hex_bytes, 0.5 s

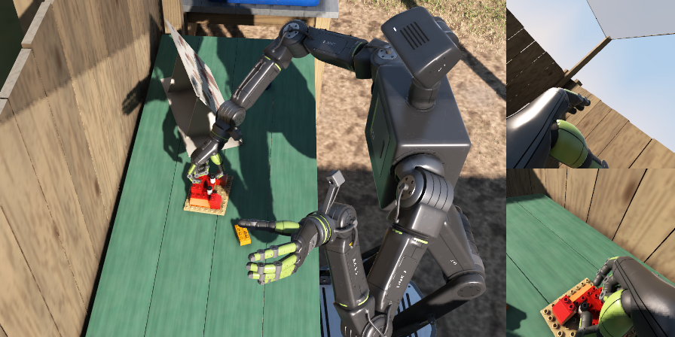R -113 1428 1228, 13 93 -35, -94 0 -34, 26, tips 16 18 107, 17 76 108, 7 44 72, -10 40 62, -22 40 56. L 7 890 629, -98 -16 -11, -16 35 92, 96, tips 15 12 123, 21 -106 124, 4 -106 125, -13 -107 122, -28 -104 102. Base. Camera 1512, 1 74 67, 100 -2 0

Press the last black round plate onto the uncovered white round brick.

7447963B3800800800B487FF7F37FF80080080080080080080180E8208047F8823800800800800800800000800800800800800800800800800800800800800800800800800800
